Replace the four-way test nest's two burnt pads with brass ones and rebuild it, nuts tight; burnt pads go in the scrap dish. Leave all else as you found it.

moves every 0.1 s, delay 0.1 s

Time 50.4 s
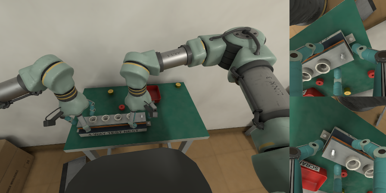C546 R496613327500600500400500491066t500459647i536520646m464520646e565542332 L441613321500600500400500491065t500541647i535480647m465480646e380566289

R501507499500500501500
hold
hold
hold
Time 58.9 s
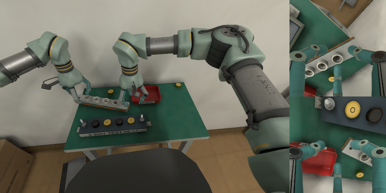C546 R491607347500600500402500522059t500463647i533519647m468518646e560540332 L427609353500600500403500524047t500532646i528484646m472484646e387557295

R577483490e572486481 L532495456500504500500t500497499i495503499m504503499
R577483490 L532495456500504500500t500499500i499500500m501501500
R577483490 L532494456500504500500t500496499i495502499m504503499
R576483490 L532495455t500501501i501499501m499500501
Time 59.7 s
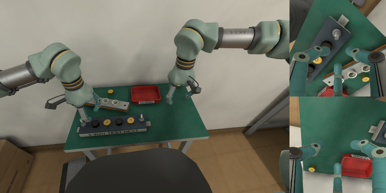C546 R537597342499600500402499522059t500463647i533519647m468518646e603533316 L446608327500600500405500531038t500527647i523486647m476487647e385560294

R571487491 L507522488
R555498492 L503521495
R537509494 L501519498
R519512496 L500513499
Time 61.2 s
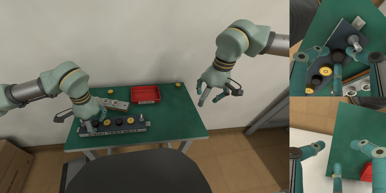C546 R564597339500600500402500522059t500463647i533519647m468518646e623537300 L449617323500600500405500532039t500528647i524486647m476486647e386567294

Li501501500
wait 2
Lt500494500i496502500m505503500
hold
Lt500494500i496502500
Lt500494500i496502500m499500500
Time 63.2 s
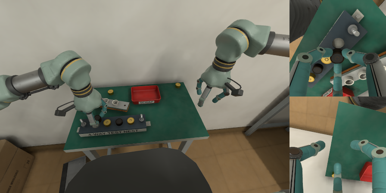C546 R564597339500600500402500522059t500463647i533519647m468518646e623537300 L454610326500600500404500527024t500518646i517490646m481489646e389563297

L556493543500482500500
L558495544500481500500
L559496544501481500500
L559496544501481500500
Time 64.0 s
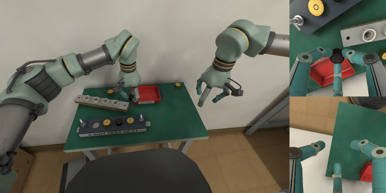C546 R564597338500600500402500522059t500463647i533519647m468518646e623536300 L489607353499600499401499489024t500518646i517490646m481489646e427560316

L555499542501482499500
L547503536501484500500
L534512525501489500500
L519516514501493500500
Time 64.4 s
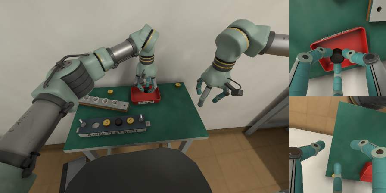C546 R564597338500600500402500522059t500463647i533519647m468518646e622536299 L507608367500600499405499469024t500518646i518490646m482489646e456557318

L508513506
hold
hold
L499500498501500500500
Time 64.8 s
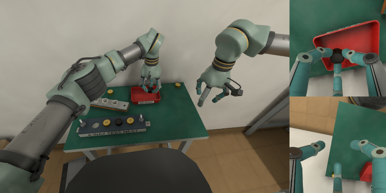C546 R563597338500600500402500522059t500463647i533519647m468518646e622536300 L509612369500600499406500466024t500518646i518490646m482489646e460559317

L499499498
hold
hold
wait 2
L499498498
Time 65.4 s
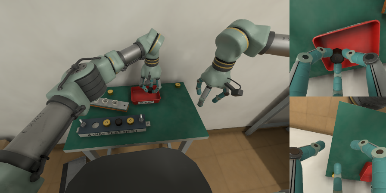C546 R563597338500600500402500522059t500463647i533519647m468518646e622536300 L509612369500600500406500466024t500518646i518490646m482489646e460559317

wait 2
L499505498i481514488m519513489
L500513498
L500521498
L500524499
L500522499
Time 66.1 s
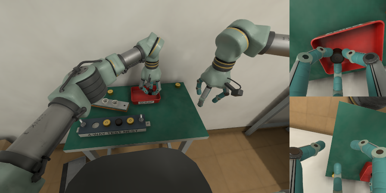C546 R563597338500600500402500522059t500463647i533519647m468518646e622536300 L509617369500600500406500466024t500518646i518491646m482490646e460562317

L499518498
L499511498
hold
hold
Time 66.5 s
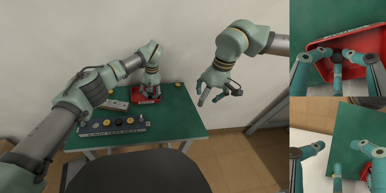C546 R563597338500600500402500522059t500463647i533519647m468518646e622536300 L509622369500600500406500466024t500518646i518491646m482490646e461565317

hold
hold
L499498498500501500500t501487494i485510492m514510493
L499498498500503500500t500495498i495504498m505503498
Lt500501500i501500500m499500500
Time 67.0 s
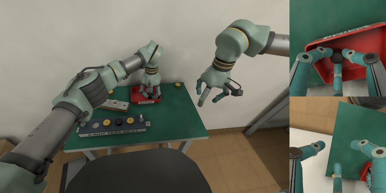C546 R563597338500600500402500522059t500463647i533519647m468518646e622536300 L509622369500600500406500467024t500519646i518491646m481489646e461565317

L499496498t500502500i502499500m498499500
L499487498t500503500i503499500m497499500
L496477499t500504500i503498500m497498500
L483468501500504500500t500506500i504497500m496497500
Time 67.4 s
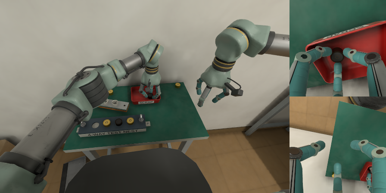C546 R563597338500600500402500522059t500463647i533519647m468518646e622536300 L509620369500600500405500469031t500522647i521489646m478488646e461564317

L466467503500508500500i502498500m498499500
R499498499 L447473506500512500500
L434482507500515499500i501499500
L427490508500517499500
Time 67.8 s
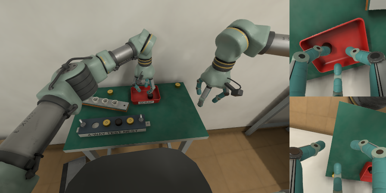C546 R563597338500600500402500522059t500463647i533519647m468518646e622536300 L499612370499600500403500476038t500527647i523487646m476487646e453559318

L425493508500518500500
L424494509500518500500
L425494509500518500500
L425496509500518500500m500499500
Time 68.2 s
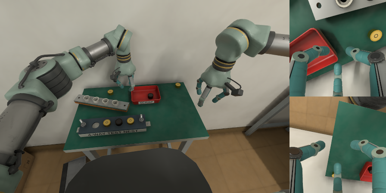C546 R564597338500600500402500522059t500463647i533519647m468518646e622536299 L477610373500600500400500495039t500527647i524486646m476487646e435557318

L430499508500518500500
L445508505500514500500
L463515503500509500500
L481516501
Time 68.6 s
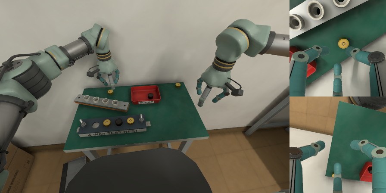C546 R564597338500600500402500522059t500463647i533519647m468518646e623536299 L456611376500600500401500514039t500527647i524486646m476486646e421556315

L491510500500502501500
L497504499
hold
hold
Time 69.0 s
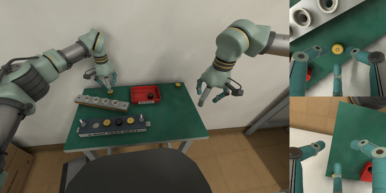C546 R564597338500600500402500522059t500463647i533519647m468518646e623536299 L454614377500600500401500515039t500527647i524486646m476486646e420557314

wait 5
L500499498
hold
hold
hold
L500508499
L500517500
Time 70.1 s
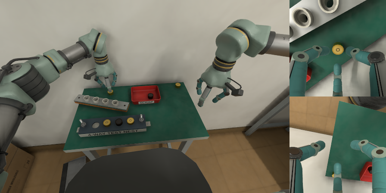C546 R564597338500600500402500522059t500463647i533519647m468518646e623536299 L454615377500600500401500515039t500527647i524486646m476486646e420558315

L500524500
L499525500
L499518499
hold
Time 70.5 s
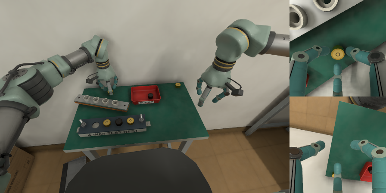C546 R564597338500600500402500522059t500463647i533519647m468518646e623536299 L454621377500600500401500515039t500527647i524486646m476486646e421561315

hold
hold
hold
Lt500496500i497502500m502502500
Lt500495500i496502500m503502500
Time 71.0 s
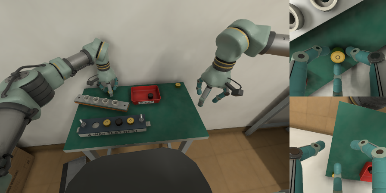C546 R564597338500600500402500522059t500463647i533519647m468518646e623536299 L454623377500600500401500515039t500527647i524486646m476486646e421563315

Lt500495500
Lt500495500i496502500m503502500
Lt500495500i496502500m503502500
Lt500495500m503502501
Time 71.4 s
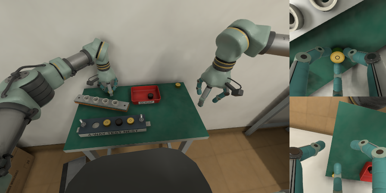C546 R564597338500600500402500522059t500463647i533519647m468518646e623536299 L454623377500600500401500515028t500520647i519489647m480488646e421563314

Lt500500499i500499500m504502501
Lt500496498i495503498m505503498
Lt500489495i486509493m513507493
Lt500487494i483510491m515508491
L499497499
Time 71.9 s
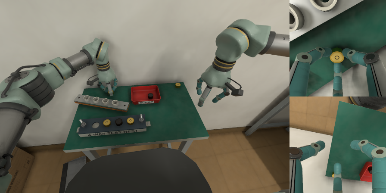C546 R564597338500600500402500522059t500463647i533519647m468518646e623536299 L454623377500600500401500515025t500519646i519489647m482489647e421563314

L499489498
L499479496t500488495i484510492
L499465488i484510491
L498457478500502499500i483511491m515508492
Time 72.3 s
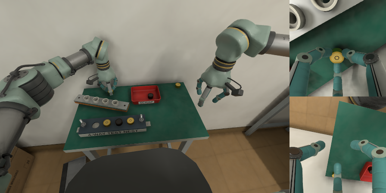C546 R564597338500600500402500522059t500463647i533519647m468518646e623536299 L454620377500600500401500515024t500518646i518489646m482490646e420560314

L496459462500503499500t500487494
L495469448500505499500
L493481437500506500500t500485493i480512489m517510490
L493490432500506500500t500484492i478513487m519511489
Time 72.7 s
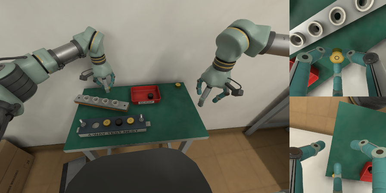C546 R564597338500600500402500522059t500463647i533519647m468518646e623536299 L453609366500600500402500518024t500518646i518489646m482489646e407555309

L493495429499506500500e458507475
L493497429499506500500e462510476
L493497429499507500500
L493499430499507500500
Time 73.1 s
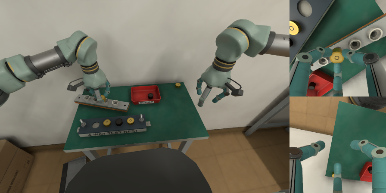C546 R564597339500600500402500522059t500463647i533519647m468518646e623536299 L452607348500600501403500524024t500518646i518489646m482490646e397556304

L494504434499506500500
L494510442499505500500
L496518460
L497522477
